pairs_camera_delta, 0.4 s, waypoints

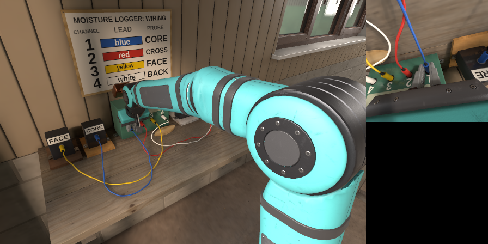R -219 24 873, -31 52 80, -82 28 -50, 13. Camera 540, 2 -86 -51

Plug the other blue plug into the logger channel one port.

position x=-3 y=-3 z=+5 rotation rx=+0.6 ry=-0.3 rz=+0.5 grip=-13
